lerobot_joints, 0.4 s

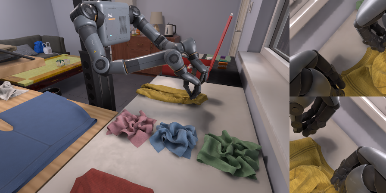R joints 31 18 -27 85 23 -67 12, 661 -102 823, -1 0 -100, 92 38 -1, 0, tips 16 52 118, 24 56 124, 6 58 124, -13 53 121. L joints 43 23 -47 84 25 -70 43, 658 31 840, -6 -1 -100, -98 20 5, 0, tips 15 -40 123, 24 -55 125, 6 -54 125, -13 -54 121. Torso joints 639. Base. Camera 840 -844 1199, -46 75 -47, 85 52 0
{"right_j1.pos": 30.8, "right_j2.pos": 18.2, "right_j3.pos": -27.3, "right_j4.pos": 85.4, "right_j5.pos": 23.4, "right_j6.pos": -67.2, "right_j7.pos": 12.3, "right_grip.pos": 0, "right_thumb_x.pos": 16.4, "right_thumb_y.pos": 52.4, "right_thumb_z.pos": 118.4, "right_index_x.pos": 24.3, "right_index_y.pos": 56.3, "right_index_z.pos": 123.9, "right_middle_x.pos": 5.6, "right_middle_y.pos": 58.3, "right_middle_z.pos": 124.3, "right_ring_x.pos": -13.1, "right_ring_y.pos": 52.8, "right_ring_z.pos": 121.3, "left_j1.pos": 43.2, "left_j2.pos": 22.7, "left_j3.pos": -46.9, "left_j4.pos": 83.5, "left_j5.pos": 25.0, "left_j6.pos": -69.8, "left_j7.pos": 43.3, "left_grip.pos": 0, "left_thumb_x.pos": 15.4, "left_thumb_y.pos": -39.9, "left_thumb_z.pos": 122.5, "left_index_x.pos": 24.2, "left_index_y.pos": -55.0, "left_index_z.pos": 125.1, "left_middle_x.pos": 5.6, "left_middle_y.pos": -53.9, "left_middle_z.pos": 124.6, "left_ring_x.pos": -13.2, "left_ring_y.pos": -53.9, "left_ring_z.pos": 121.0, "t1.pos": 638.7, "forward.pos": 0.0, "left.pos": 0.0, "turn_left.pos": 0.0}

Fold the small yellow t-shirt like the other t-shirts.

{"right_j1.pos": 35.5, "right_j2.pos": 15.9, "right_j3.pos": -28.3, "right_j4.pos": 75.0, "right_j5.pos": 23.0, "right_j6.pos": -64.1, "right_j7.pos": 13.2, "right_grip.pos": 0, "right_thumb_x.pos": 21.4, "right_thumb_y.pos": 72.4, "right_thumb_z.pos": 106.3, "right_index_x.pos": 23.3, "right_index_y.pos": 38.6, "right_index_z.pos": 115.6, "right_middle_x.pos": 5.6, "right_middle_y.pos": 47.3, "right_middle_z.pos": 119.2, "right_ring_x.pos": -13.2, "right_ring_y.pos": 52.7, "right_ring_z.pos": 121.3, "left_j1.pos": 46.3, "left_j2.pos": 20.3, "left_j3.pos": -47.0, "left_j4.pos": 75.5, "left_j5.pos": 26.3, "left_j6.pos": -67.9, "left_j7.pos": 42.5, "left_grip.pos": 20, "left_thumb_x.pos": 16.4, "left_thumb_y.pos": -27.0, "left_thumb_z.pos": 123.5, "left_index_x.pos": 25.6, "left_index_y.pos": -66.1, "left_index_z.pos": 125.2, "left_middle_x.pos": 5.6, "left_middle_y.pos": -66.0, "left_middle_z.pos": 124.6, "left_ring_x.pos": -14.5, "left_ring_y.pos": -65.3, "left_ring_z.pos": 121.0, "t1.pos": 638.7, "forward.pos": 0.0, "left.pos": 0.0, "turn_left.pos": 0.0}
